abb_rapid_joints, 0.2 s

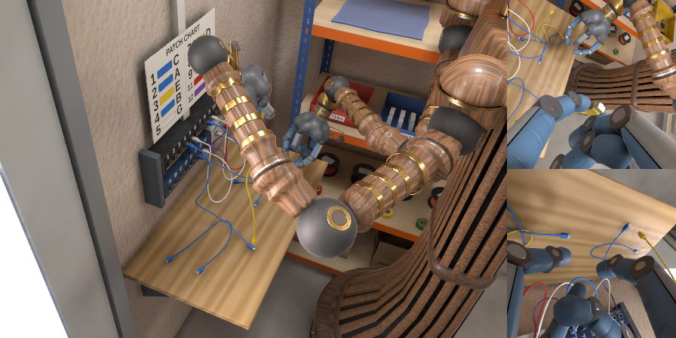R joints -89 73 113 137 -29 -98 -112, 501 14 225, 32 46 -83, 37 74 56, 2, tips 0 -47 179, 22 0 179, 0 -25 113, -22 0 179. L joints 66 86 -65 105 -48 101 -64, 541 279 582, -27 -58 -76, -33 -69 64, 0, tips 0 -21 146, 15 0 181, 0 25 105, -13 0 181. Torso joints 483. Base. Camera 266 1226 1254, 22 -72 -66, -94 -34 5
T_ROB_R: MoveAbsJ [-89.2,72.7,112.6,137.1,-28.9,-98.1,-112.0], vmax, fine, tool0;
T_ROB_R: g_MoveTo 2.3;
T_ROB_R: Set_thumb [0.0,-47.2,179.1];
T_ROB_R: Set_index [22.4,-0.2,178.5];
T_ROB_R: Set_middle [0.1,-25.4,113.3];
T_ROB_R: Set_ring [-22.3,-0.4,178.7];
T_ROB_L: MoveAbsJ [66.3,85.6,-65.0,104.8,-48.2,101.4,-64.2], vmax, fine, tool0;
T_ROB_L: g_MoveTo 0.0;
T_ROB_L: Set_thumb [0.0,-21.1,145.8];
T_ROB_L: Set_index [15.0,-0.5,180.7];
T_ROB_L: Set_middle [0.0,24.5,104.5];
T_ROB_L: Set_ring [-13.0,-0.1,180.9];
Set_torso [483.1];
Set_base [0.0,0.0,0.0];

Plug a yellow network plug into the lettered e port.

T_ROB_R: MoveAbsJ [-88.3,74.1,108.7,136.0,-30.1,-104.4,-112.7], vmax, fine, tool0;
T_ROB_R: Set_thumb [0.0,-46.5,179.0];
T_ROB_R: Set_index [22.8,-0.2,178.7];
T_ROB_R: Set_middle [0.1,-25.6,113.5];
T_ROB_R: Set_ring [-22.2,-0.4,178.5];
T_ROB_L: Set_thumb [0.0,-25.9,139.7];
T_ROB_L: Set_index [0.0,0.8,172.6];
T_ROB_L: Set_middle [0.0,25.4,111.3];
T_ROB_L: Set_ring [0.6,-1.6,173.3];
